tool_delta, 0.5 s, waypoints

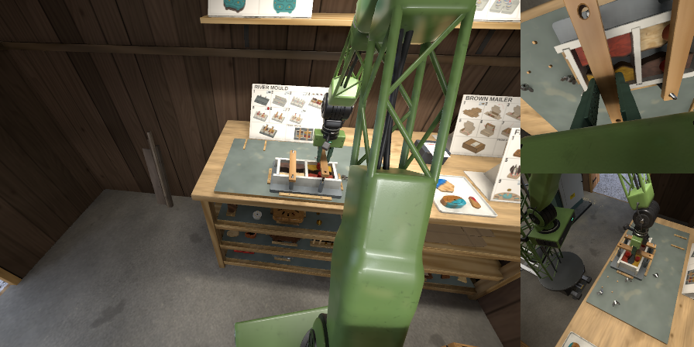R 261 563 699, 0 100 0, -99 0 12, 27. Base. Camera 1534, 0 67 74, 100 0 0

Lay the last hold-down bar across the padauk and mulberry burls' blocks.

R501501507500499500473 B500500500
